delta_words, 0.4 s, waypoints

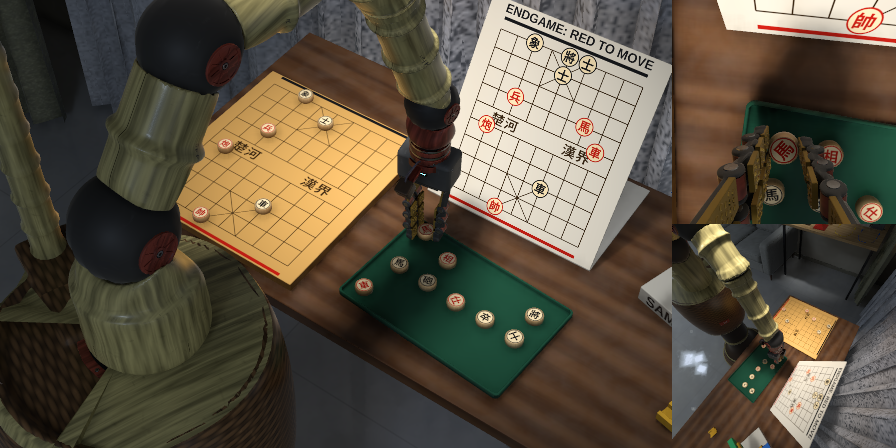R 107 1397 1236, 0 100 0, 88 0 -48, 28. Base. Camera 1449, -2 75 67, 100 3 0

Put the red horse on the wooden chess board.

R left 6 up 28 away 8 cw 3 close 28 B500500500
